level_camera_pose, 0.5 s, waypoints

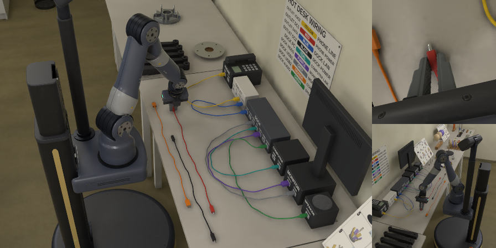R -31 1265 1595, -8 95 31, 96 0 26, 12. Base. Camera 1280, 1 65 76, 100 -2 0
R492816649492595531596500526012 B500500500

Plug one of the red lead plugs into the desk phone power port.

R492813649492595531597500525000
